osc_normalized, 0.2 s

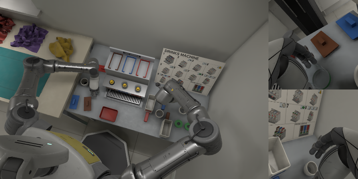R 656 -250 203, 0 0 -100, 78 -63 0, 57, tips 13 15 134, 26 87 135, 7 87 135, -11 44 71. L 449 273 39, 0 0 -100, 85 52 0, 61, tips 12 -12 134, 26 -90 136, 7 -90 135, -11 -44 71. Base. Camera 258 -215 1271, 27 19 -94, 56 -83 0

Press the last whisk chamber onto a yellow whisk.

[0.000, 0.000, 0.000, 0.000, 0.000, 0.000, -0.09, 0.000, 0.000, 0.000, 0.000, 0.000, 0.000, 0.000, 0.000, 0.000, 0.000, 0.000, 0.000, 0.000, 0.000, 0.000, 0.000, 0.000, 0.000, 0.02, 0.004, -0.025, 0.000, 0.000, 0.024, 0.000, -0.001, 0.029, -0.001, 0.000, 0.000, 0.000, 0.000, 0.000, 0.000]
